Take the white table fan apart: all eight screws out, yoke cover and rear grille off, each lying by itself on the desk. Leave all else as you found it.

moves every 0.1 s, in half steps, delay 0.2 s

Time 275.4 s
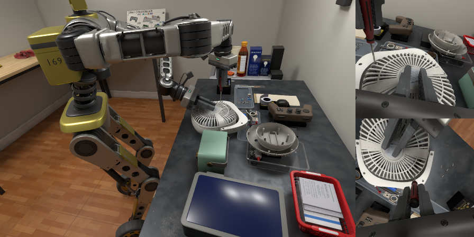C535 R537594439501600500446500584014e506530374 L528609420589538475473500404016e473561500

R501502498500622500500
R501502498500622500500
R501502498500620500500e498488499
R501500498502620501500
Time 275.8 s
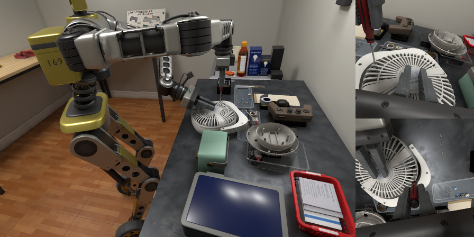C535 R537594439501600500528500596014e506528374 L528609420589538475473500404016e473561501

R500500500502622501500
R500502500500622500500
R500502500500620500500
R500500500500620500500
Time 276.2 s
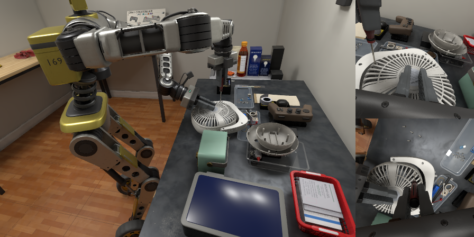C535 R537594438500600500593500538014e506527374 L528609420589538475473500404016e473561501

R500500500500622500500
R500502500500622500500e499488504
R500502500502620501500
R502502501502620501500
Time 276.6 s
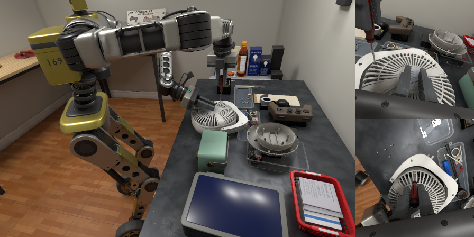C535 R537594438500600500587499451014e506526374 L528609420589538475473500404016e473561501

R502502501500622500500
R502502501499622502500
R502500501500622500500
R502500501500622500500
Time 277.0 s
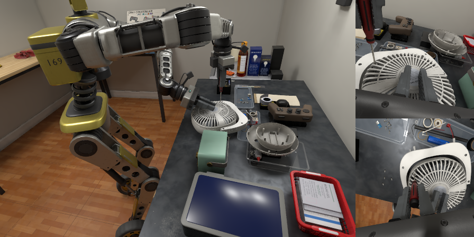C535 R537594439500600500517500401014e506524375 L528609420589538475473500404016e473561501

R502502501500620500500e498484506
R502502501500620500500
R503504500500622500500
R503506500500614503500
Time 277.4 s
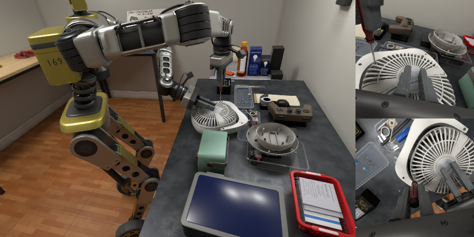C535 R537594439500600500433500425014e506522376 L528609420589538475473500404016e473561501

R501510498500572503500
R498512499
hold
R500512497499500502500
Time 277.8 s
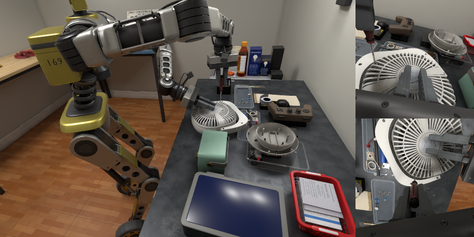C535 R537594439500600501400500491014e506520376 L528609420589538475473500404016e473561501

hold
hold
R498512499499448502500
R498512499499398502500
R498512496499380502500
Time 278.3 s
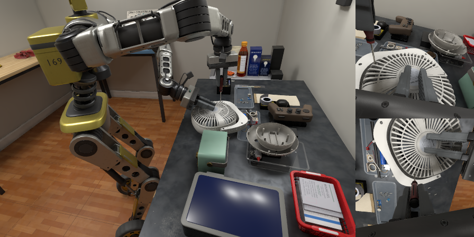C535 R537594439501600501400501493014e506520376 L528609420589538475473500404016e473561501

R498512496499378502500
R498512496499376502500
R500512497499376502500
R500512497499376502500e502508501
